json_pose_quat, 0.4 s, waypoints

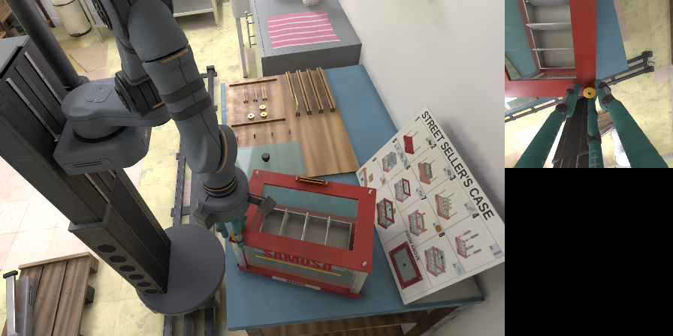R 361 -280 200, 0 1 -100, 34 -94 -1, 37. Base. Camera 439 -643 875, -3 63 -77, 99 -9 -10
{"arm": {"position": [0.361, -0.280, 0.200], "rotation": [0.004, -0.985, -0.173, 0.001], "gripper": 0.037}, "base": [0.000, 0.000, 0.000]}

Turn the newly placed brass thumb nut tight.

{"arm": {"position": [0.362, -0.280, 0.200], "rotation": [0.005, -0.794, -0.607, -0.001]}}
